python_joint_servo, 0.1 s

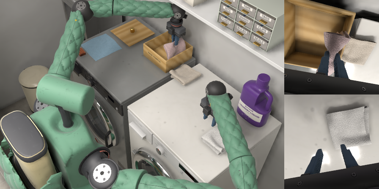R joints 109 59 -93 120 -75 96 -117, 646 -274 961, 0 1 -100, -4 -100 -1, 45. L joints 122 36 -117 84 116 -86 40, 874 231 1009, -1 0 -100, -1 -100 0, 13. Torso joints 459. Base. Camera -225 -897 2265, 41 54 -73, 78 -62 -2
right.servo_j([1.911, 1.032, -1.631, 2.086, -1.311, 1.678, -2.040])
right.gripper.move(0.045)
left.servo_j([2.138, 0.630, -2.048, 1.467, 2.027, -1.507, 0.705])
left.gripper.move(0.013)
torso.move(0.459)
base.move(0.000, 0.000, 0.000)

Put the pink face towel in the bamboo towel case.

right.servo_j([1.911, 1.032, -1.631, 2.087, -1.311, 1.678, -2.038])
left.servo_j([2.109, 0.659, -2.069, 1.476, 1.997, -1.466, 0.686])
left.gripper.move(0.007)
